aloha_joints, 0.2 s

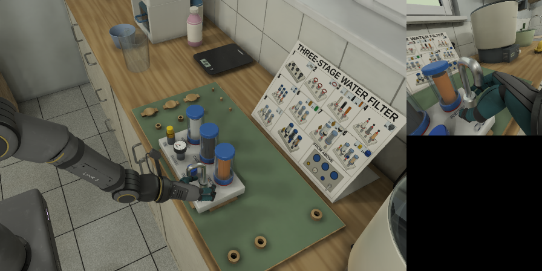R joints 2 26 -2 125 16 -34 60, 574 -32 96, 71 40 -58, 48 -88 -1, 43, tips 14 12 104, 18 67 106, 3 68 106. Torso joints 573. Base. Camera 340 -490 822, 32 61 -72, 89 -46 -1
[0.028, 0.460, -0.029, 2.188, 0.280, -0.599, 1.046, 0.53, 0.014, 0.012, 0.104, 0.018, 0.067, 0.106, 0.003, 0.068, 0.106, 0.573, 0.000, 0.000, 0.000]

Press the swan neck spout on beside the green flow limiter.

[0.029, 0.461, -0.029, 2.188, 0.280, -0.599, 1.046, 0.57, 0.013, 0.010, 0.104, 0.017, 0.068, 0.106, 0.003, 0.069, 0.106, 0.573, 0.000, 0.000, 0.000]
